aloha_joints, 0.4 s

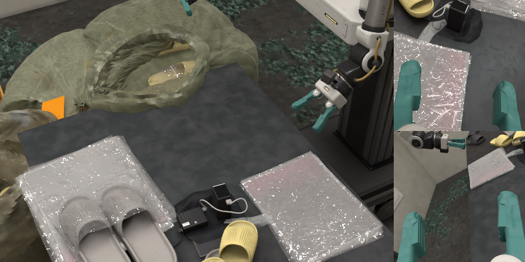R joints 24 52 6 94 -117 -96 -131, 457 -129 984, -10 99 -10, 96 7 -28, 72. L joints 44 26 1 136 -53 -41 -163, 421 370 928, 80 2 -60, 2 -100 -1, 72. Torso joints 655. Camera 1084 1234 1885, -29 -67 -68, -90 43 -4
[0.760, 0.455, 0.018, 2.381, -0.921, -0.716, -2.852, 1.00, 0.417, 0.910, 0.107, 1.641, -2.044, -1.668, -2.289, 1.00, 0.655]

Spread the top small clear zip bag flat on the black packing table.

[0.721, 0.535, 0.023, 2.331, -0.864, -0.689, -2.883, 0.44, 0.416, 0.912, 0.108, 1.639, -2.044, -1.668, -2.288, 1.00, 0.655]
